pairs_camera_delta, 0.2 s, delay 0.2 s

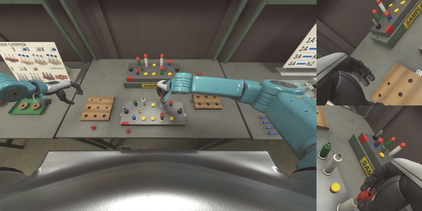R 24 -54 597, 0 50 87, -49 -76 43, 15, tips 15 32 124, 25 61 125, 6 62 125. L -421 -41 536, 0 50 87, -23 84 -49, 45, tips 15 -16 124, 24 -77 125, 7 -77 125. Base. Head 0 60. Camera 635, 0 -50 -87

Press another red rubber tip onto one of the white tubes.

R: position x=+0 y=+6 z=+8 rotation rx=-0.5 ry=-1.4 rz=+0.8 grip=-14 thumb thumb_x=+4 thumb_y=+28 thumb_z=-12 index index_x=-4 index_y=-15 index_z=-6 middle middle_x=+0 middle_y=-13 middle_z=-6 | L: position x=+0 y=+0 z=+0 grip=-1 thumb thumb_x=+0 thumb_y=+0 thumb_z=+0 index index_x=+0 index_y=+0 index_z=+0 middle middle_x=+0 middle_y=+0 middle_z=+0
